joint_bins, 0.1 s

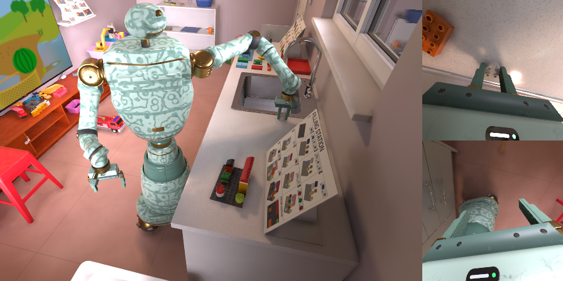R joints 10 20 -15 117 141 149 143, 362 -241 335, 0 0 -100, 0 -100 0, 110. L joints 65 119 -95 94 123 -67 -32, 152 673 451, 0 -1 -100, -35 -94 1, 30. Torso joints 347. Base. Camera 1136 41 1196, -75 17 -64, 22 98 1

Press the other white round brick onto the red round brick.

128 128 128 128 128 128 128 255 126 131 134 132 130 123 131 48 128 128 128 128
